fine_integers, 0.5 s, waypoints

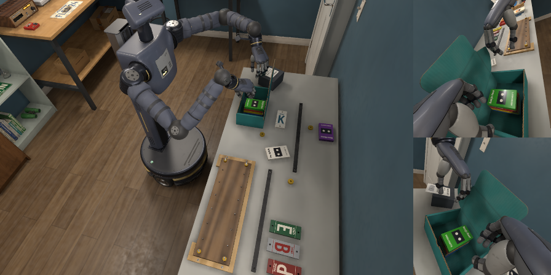R 573 -26 221, -2 18 -98, 77 63 10, 24, tips 15 28 124, 21 66 125, 4 67 126, -13 67 121, -28 69 109. L 576 166 204, -4 -15 -99, -70 71 -8, 41, tips 15 -17 125, 21 -74 126, 4 -72 125, -13 -74 122, -28 -70 109. Base. Camera 835 -947 1135, -29 53 -80, 92 39 -8
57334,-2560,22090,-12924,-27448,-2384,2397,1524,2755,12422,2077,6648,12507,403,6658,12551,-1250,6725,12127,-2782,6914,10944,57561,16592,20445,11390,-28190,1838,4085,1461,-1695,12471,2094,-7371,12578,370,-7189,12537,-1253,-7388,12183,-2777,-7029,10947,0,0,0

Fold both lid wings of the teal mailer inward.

68382,-5671,25355,-18634,-21912,-3274,2403,1506,2794,12422,2074,6684,12540,405,6650,12554,-1252,6718,12129,-2774,6898,10942,61904,21890,25174,19374,-21864,3393,2166,1486,-2754,12455,2091,-6540,12551,372,-6670,12538,-1254,-6723,12178,-2776,-6840,10941,0,0,-2
